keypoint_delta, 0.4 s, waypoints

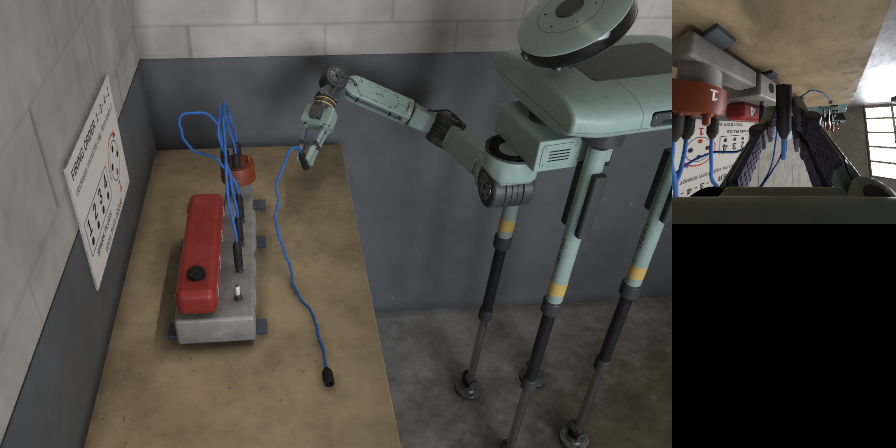R -69 926 1547, -30 55 -78, 93 0 -37, 19. Base. Camera 1091, 1 60 80, 100 -2 0

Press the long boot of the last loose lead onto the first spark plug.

R519521421486419473448412482 B500500500
